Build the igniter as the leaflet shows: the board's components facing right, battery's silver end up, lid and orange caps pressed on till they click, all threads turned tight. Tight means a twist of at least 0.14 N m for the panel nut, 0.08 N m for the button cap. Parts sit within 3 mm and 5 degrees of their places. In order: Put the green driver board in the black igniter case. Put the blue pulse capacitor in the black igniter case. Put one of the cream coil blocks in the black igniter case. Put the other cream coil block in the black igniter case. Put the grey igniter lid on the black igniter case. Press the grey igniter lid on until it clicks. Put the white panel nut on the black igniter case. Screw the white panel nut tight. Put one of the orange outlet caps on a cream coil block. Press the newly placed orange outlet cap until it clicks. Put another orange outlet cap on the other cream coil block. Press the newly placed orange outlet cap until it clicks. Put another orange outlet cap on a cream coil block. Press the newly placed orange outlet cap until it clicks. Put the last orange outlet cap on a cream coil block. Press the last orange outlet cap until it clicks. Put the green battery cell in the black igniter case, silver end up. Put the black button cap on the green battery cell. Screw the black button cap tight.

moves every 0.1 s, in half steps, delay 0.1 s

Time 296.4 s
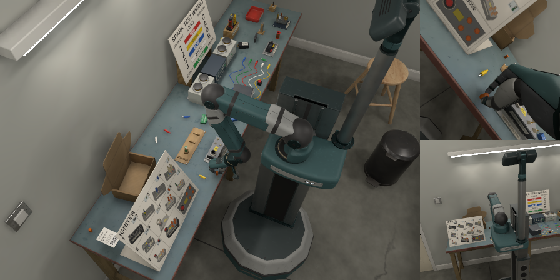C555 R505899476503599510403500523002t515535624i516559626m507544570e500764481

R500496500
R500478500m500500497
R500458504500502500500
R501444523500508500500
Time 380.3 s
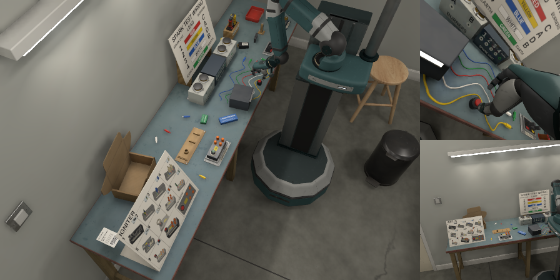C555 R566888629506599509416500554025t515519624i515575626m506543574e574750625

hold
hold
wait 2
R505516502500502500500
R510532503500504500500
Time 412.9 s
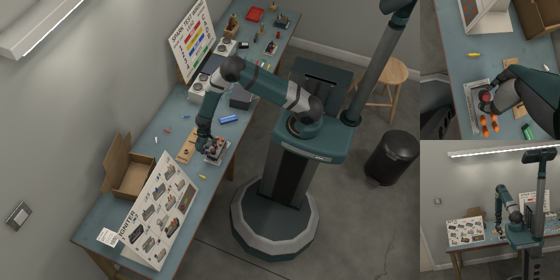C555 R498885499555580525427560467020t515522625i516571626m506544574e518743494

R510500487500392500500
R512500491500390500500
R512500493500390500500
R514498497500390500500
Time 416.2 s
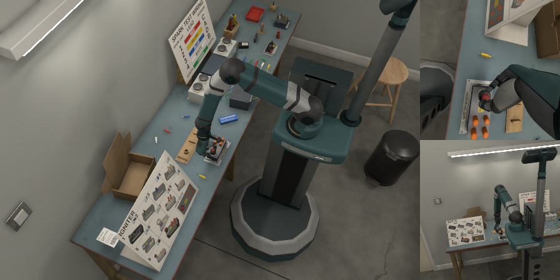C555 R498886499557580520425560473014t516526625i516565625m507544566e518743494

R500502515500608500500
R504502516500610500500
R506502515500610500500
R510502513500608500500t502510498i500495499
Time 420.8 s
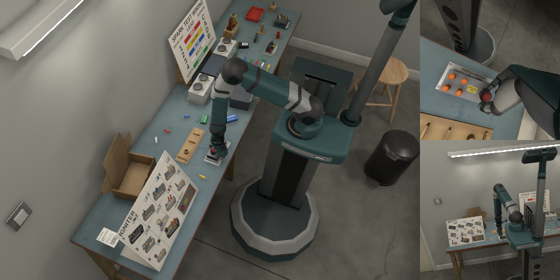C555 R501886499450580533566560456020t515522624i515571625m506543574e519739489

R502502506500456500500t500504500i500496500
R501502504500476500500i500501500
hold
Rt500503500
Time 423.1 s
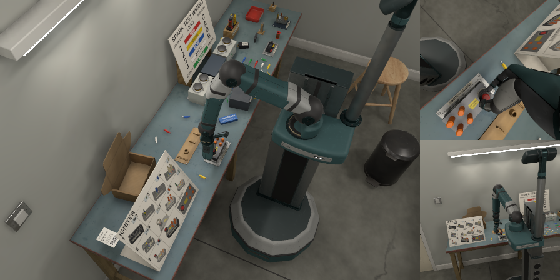C555 R499886499531580552460560431014t516527624i515568625m506544566e517743490

R490502513500608500500
R493502514500608500500
R495502515501608502500t502509498i501495499m500501499
R500502515501608502500
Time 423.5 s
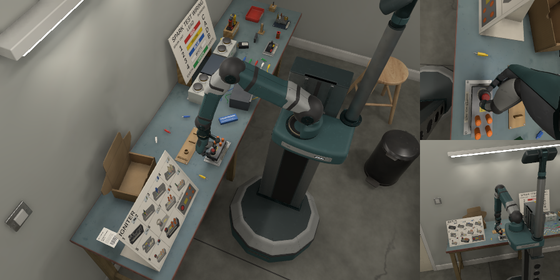C555 R498886500559580515423561481014t513527624i515567625m506544566e518744496

R501502514500608500500t504510498i501494499m500501498
R505502513500608500500t505511498
R509502512500608500500
R511502511500608500500t507510498m500500499
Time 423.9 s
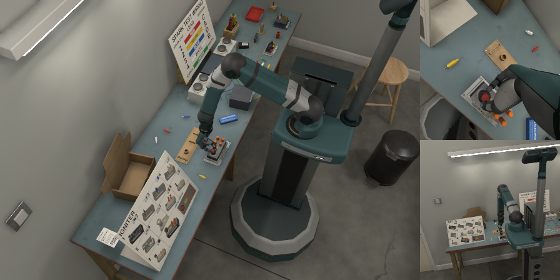C555 R499886501551580469432560542013t511527624i516566625m506545564e520743501

R511504506500600500500t508510498i500496499
R510504504500590500500
R509504501500572500500t509510498
R506504500500554500500t508508499i500498500
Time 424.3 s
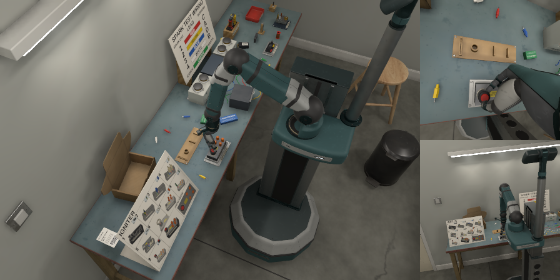C555 R500886502519580443475560576012t510528624i516564624m506545563e521741504

R499504498500530500500t503502500i500499500
R497504497500512500500t500498500i500501500
Rt501496500i500504500
hold
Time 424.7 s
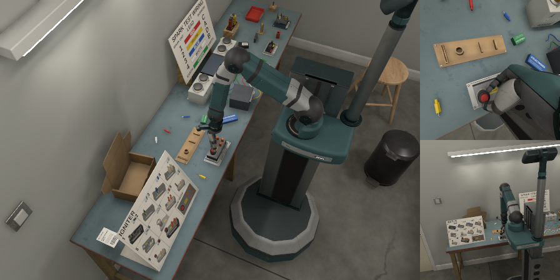C555 R500886502508580440490560579013t509526624i516565624m506545563e522741504

R499502498
Rt501499500
R501494497i500503501
R501486497
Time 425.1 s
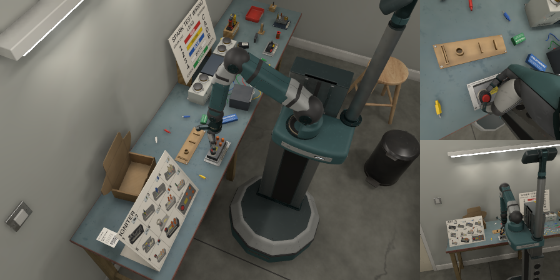C555 R500886502508580440490560579018t510524624i516568625m506545563e522741504

R502488499
Ri500499500
hold
hold
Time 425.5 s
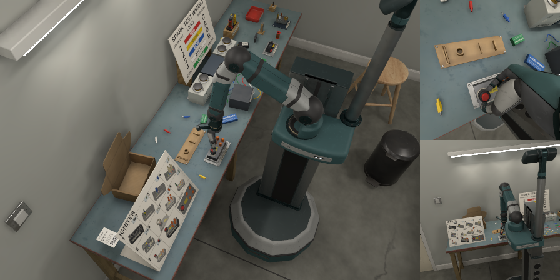C555 R500884502508580440490560579018t510524624i516569625m506545563e522739503

R500482500502486506500t502496500i500504500m500499504
R499460498504472511500t503496500i499506500m500498507
R499442496509458516500t503497500m500498508
R498434494512448519500t502499501i499502501m500500506
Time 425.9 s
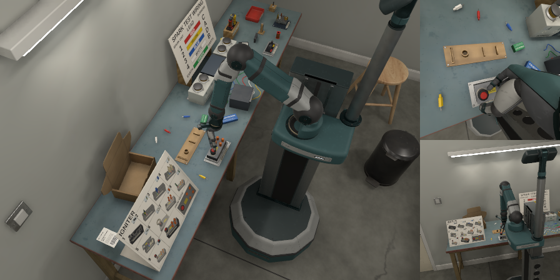C555 R500877502512583445471556578023t513520624i515574625m506543569e526733502

R498434494517438521500t502499501m500501504
R499440492520432524500i500499500m500501503
R498456490525430525500t501500500
R499476487529430523500
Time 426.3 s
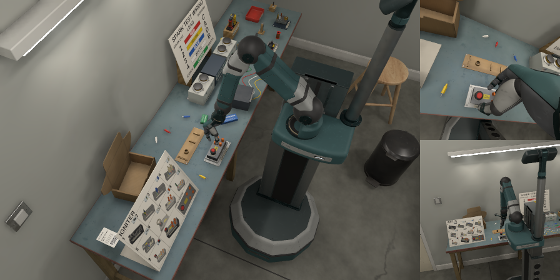C555 R500865501519592466429537560024t515519625i515574625m506544574e535722497

R499498487532430520500
R502516488534432521500
R504536488538434519500
R504552488540436519500
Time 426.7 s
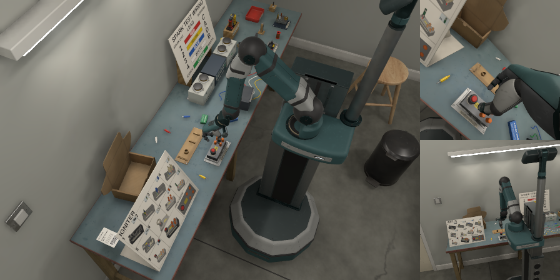C555 R500868501513599500403513522024t515520624i515574625m506544574e531724495

R504562488537444518500
R503564490534454515500
R503554492526468511500
R502542495516480509500
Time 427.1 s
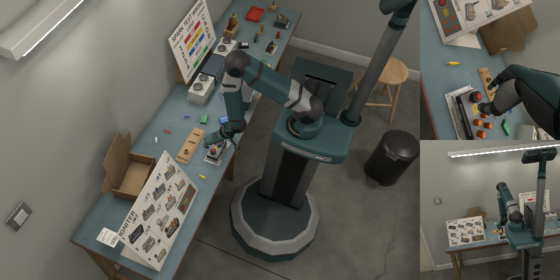C555 R500880500498597526401501489024t515520624i515574625m506544574e519741495

R501524497508490503500
hold
hold
hold
R500514500
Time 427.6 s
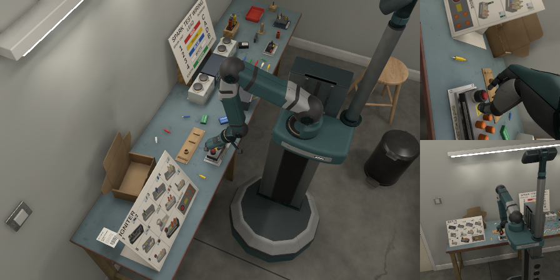C555 R500883500496595529401500484024t515520624i515574625m506544574e517745495

R500528500t500505500i500496500
R500522500
Rt500505500i500496500
Rt500504500i500496500
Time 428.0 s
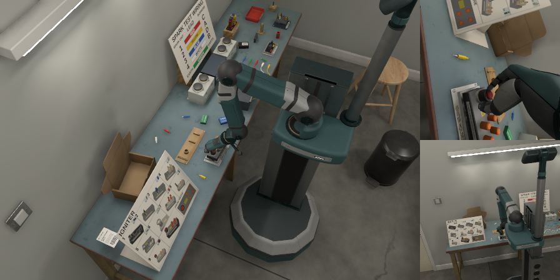C555 R500887500496596529401500485018t515524624i515571625m506544574e515749496

Rt500504500i500496500
R500500500t500504500i500496500
Rt500499500i500495500
Rt500501500i500499500
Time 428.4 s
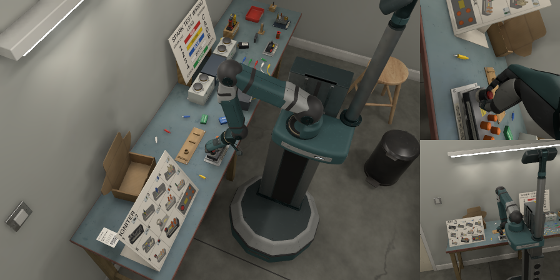C555 R500887500496596529401500485013t515527624i516566625m506544574e515749496

Rt501509498i501492498m500500499
Rt502518495i502486495m500500497
Rt502522493i503480493
Rm500500497
Rm500500497
Rm500500497
R499500498m500500497
hold
Rm500500497
R500500500498504501500
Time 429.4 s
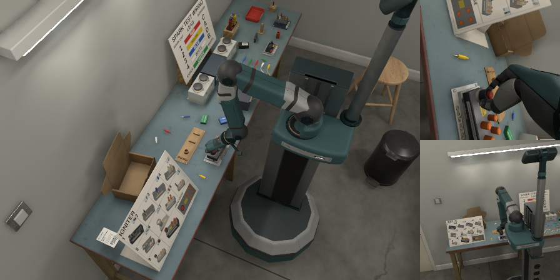C555 R500887500496596529401500485011t515528624i516565625m506544567e515749496

R498500501492510501500
R498500501487516499500m500500497
R499500503484522498500
R499500503482524498500
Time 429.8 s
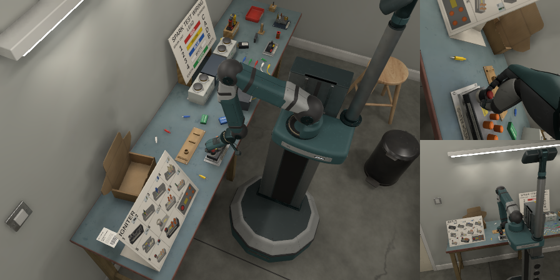C555 R500887500499598521400500496011t514528624i516565625m506544564e516748497

R499500503483524500500
R500500504483526500500
R500500504484526502500t507521494m500501500
R500500504484526502500
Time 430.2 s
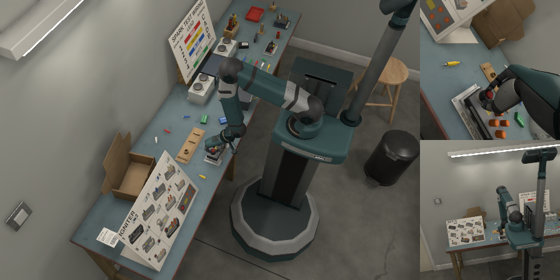C555 R500888500501600508401500514011t511528624i516565625m506544563e517747498

R500500504484526502500
R502500506484526504500
R502500506485526506500t510521493
R501500504485524506500
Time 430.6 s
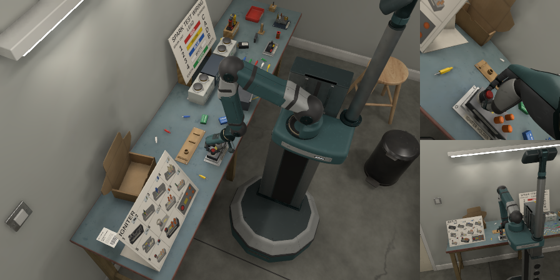C555 R500887500498600496405500532012t510528624i517564625m506545563e517748500

R501500504487522505500
R501500504491516504500
Rt511521493
hold
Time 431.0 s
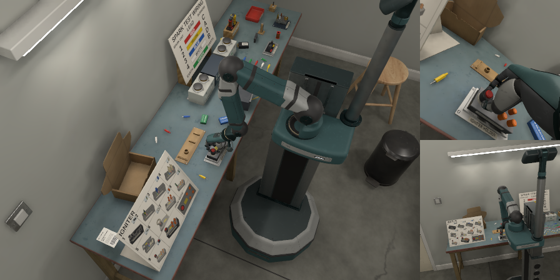C555 R500887500495599490409500542011t510528624i517565625m506545563e517749501

Rt513521494i501482494
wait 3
R501500504t514522493i502483494
hold
hold
Rt507511498i500491498
Rt499500500i499500500
Rt500498500i500502500
Rt500496500i500504500
R501500504t502492500i500507500m500499503
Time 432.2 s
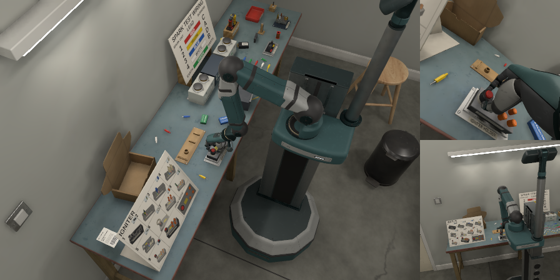C555 R500887500495599490409500542015t510526624i516567625m506545563e517749501

Rt504493500i500508500m500500506
Rt504496500i500504500m500500506
Rm500500506
Rm500499505
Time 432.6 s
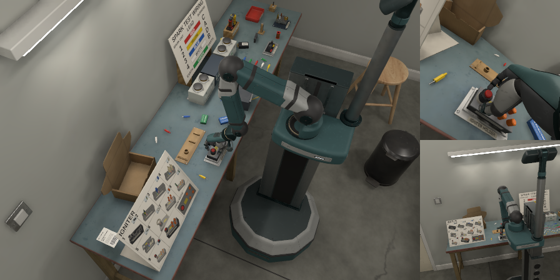C555 R500887500495599490409500543025t514519624i516574625m506544569e517748501

Rm500499504
R499498498504496499500m500500503
R499496498507488497500t501500500
R499496498513478495500m500500501
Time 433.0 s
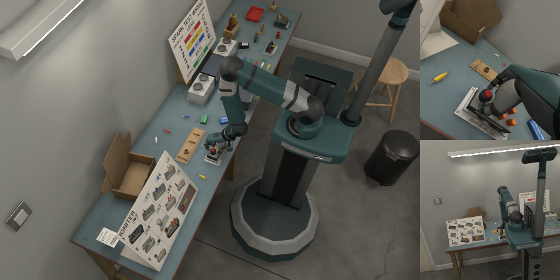C555 R500887500496600491408500540024t514519624i516574625m506544574e517748501

R499498496517472493500
R499498496519470494500
R499498496519470494500
R500500496520468496500
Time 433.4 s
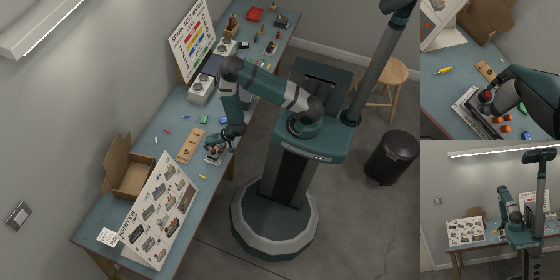C555 R500887500501600504402500521024t515519624i516574625m506543574e517746499

R500500496521468498500
R500500496521470498500
R500500496522470500500
R500502496520472501500
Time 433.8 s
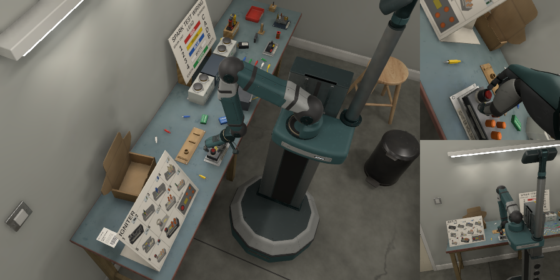C555 R500887500500598520400500499024t515519624i516574625m506543574e516747497

R500506496515478500500
R501506497509486501500
hold
hold
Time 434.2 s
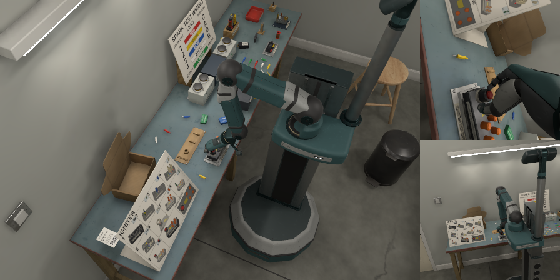C555 R500887500496595529401500485024t515519624i516574625m506543574e515749496

R500500500500500500500
Rt500504500i499496500
hold
Rt500504500i500496500
Rt500503500i500495500
